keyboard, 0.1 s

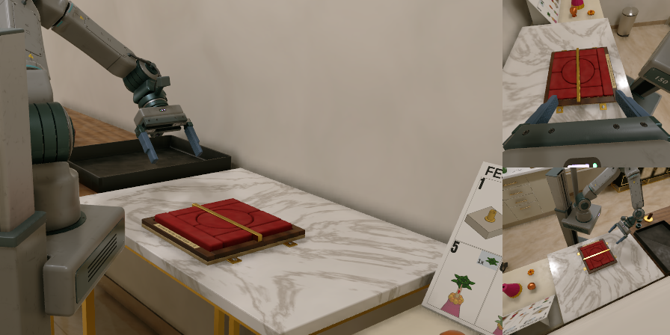R -160 366 1422, 45 71 -55, -78 0 -63, 110. Base. Camera 515, 1 27 96, 100 -4 0

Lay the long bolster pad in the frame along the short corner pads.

esc
